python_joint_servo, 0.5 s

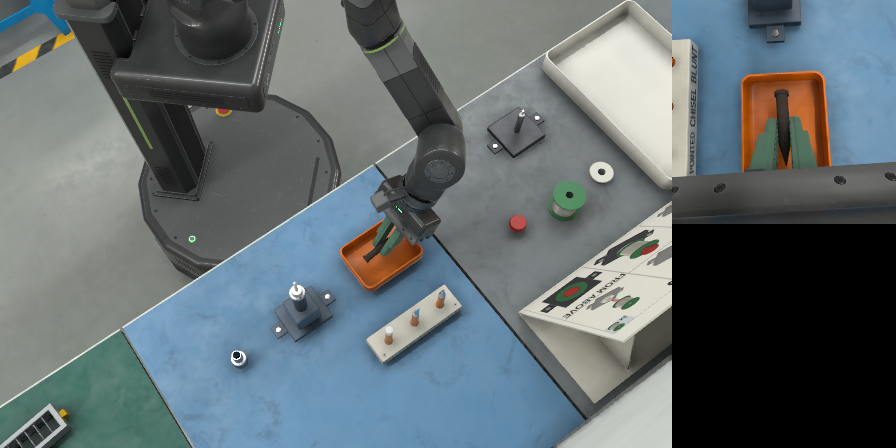R joints 29 58 84 -37 53 -48, 442 -393 50, -35 -35 -87, -72 70 0, 11. Torso joints 486. Camera 497 -907 1312, -10 39 -91, 99 15 -5
arm.servo_j([0.505, 1.016, 1.459, -0.642, 0.928, -0.842])
arm.gripper.move(0.011)
torso.move(0.486)

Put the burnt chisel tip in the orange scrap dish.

arm.servo_j([0.507, 1.068, 1.458, -0.667, 0.887, -0.805])
arm.gripper.move(0.028)
